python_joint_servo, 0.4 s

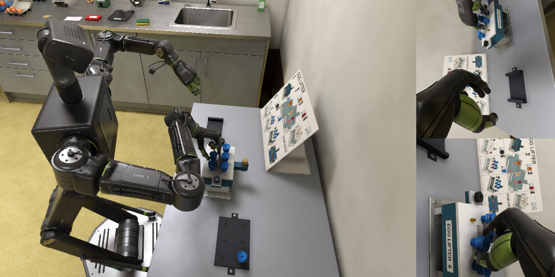R joints 80 18 -87 115 35 -100 51, 464 -29 135, 24 -44 -87, 87 49 0, 22, tips 15 21 124, 15 73 125, 6 43 73, -10 40 62, -22 39 57. L joints 55 92 -51 124 96 -46 -49, 430 329 200, 50 18 -85, -34 94 0, 39, tips 16 -20 124, 23 -73 125, 7 -74 125, -10 -40 66, -21 -39 59. Torso joints 451. Base. Camera 333 -746 938, 11 71 -70, 99 -14 1
right.servo_j([1.392, 0.322, -1.516, 2.011, 0.612, -1.752, 0.884])
right.gripper.move(0.022)
right.move_thumb(0.015, 0.021, 0.124)
right.move_index(0.015, 0.073, 0.125)
right.move_middle(0.006, 0.043, 0.073)
right.move_ring(-0.010, 0.040, 0.062)
right.move_little(-0.022, 0.039, 0.057)
left.servo_j([0.966, 1.605, -0.883, 2.169, 1.676, -0.801, -0.862])
left.gripper.move(0.039)
left.move_thumb(0.016, -0.020, 0.124)
left.move_index(0.023, -0.073, 0.125)
left.move_middle(0.007, -0.074, 0.125)
left.move_ring(-0.010, -0.040, 0.066)
left.move_little(-0.021, -0.039, 0.059)
torso.move(0.451)
base.move(0.000, 0.000, 0.000)

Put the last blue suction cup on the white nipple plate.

right.servo_j([1.437, 0.346, -1.453, 2.034, 0.679, -1.798, 0.856])
right.gripper.move(0.026)
right.move_thumb(0.015, 0.018, 0.124)
right.move_index(0.015, 0.075, 0.125)
right.move_middle(0.006, 0.044, 0.073)
right.move_ring(-0.010, 0.040, 0.066)
right.move_little(-0.021, 0.039, 0.059)
left.servo_j([0.967, 1.605, -0.883, 2.170, 1.676, -0.802, -0.861])
left.gripper.move(0.038)
left.move_thumb(0.016, -0.020, 0.125)
left.move_middle(0.006, -0.073, 0.125)
